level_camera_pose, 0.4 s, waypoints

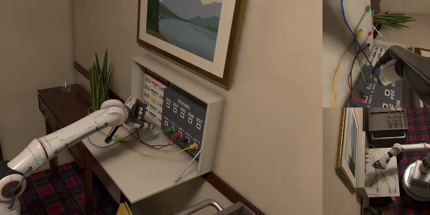R -5 704 1246, 77 53 35, -41 1 91, 0, tips 21 50 176, 25 79 179, 9 64 89, -14 61 79, -31 59 73. Base. Camera 821, 3 44 90, 100 -7 0
R499676562577553535459501591000t500500500i500500500m500500500r500500500l500500500 B500500500

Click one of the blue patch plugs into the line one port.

R507679570570553548443500582000t505530489i504469486m500499500l501500500
